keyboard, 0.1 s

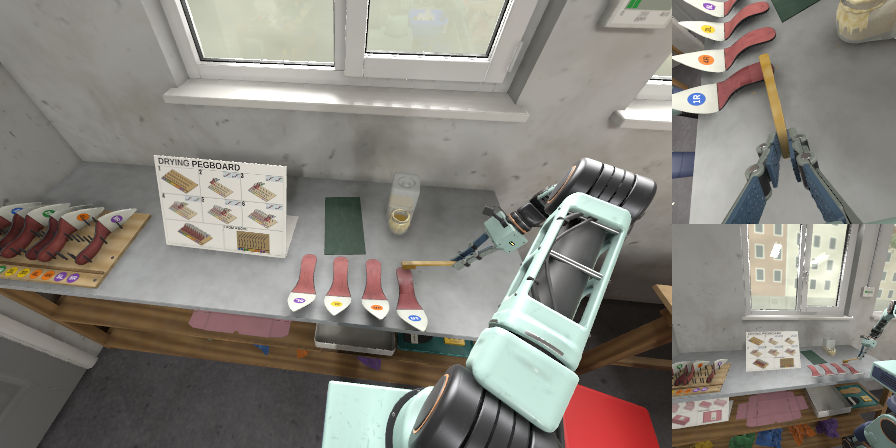R 379 712 469, -59 80 -12, 7 19 98, 13. Base. Head 6 49. Camera 763, 0 75 66, 100 0 0

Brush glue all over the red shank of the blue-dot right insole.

> x4
